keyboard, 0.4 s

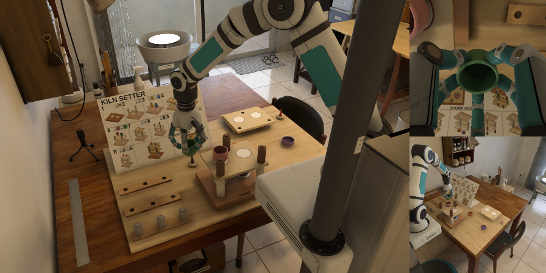R -79 671 923, -1 100 1, -88 -1 47, 46, tips 0 -31 146, 29 -10 145, 19 26 146, -17 24 145, -29 -10 146. Base. Camera 860, -2 57 82, 100 4 0

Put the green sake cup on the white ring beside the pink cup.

> d70 r53 w3 q3 x15 thumb 0 -1 1 index 2 0 1 middle 1 1 1 ring -1 1 1 little -2 -1 2
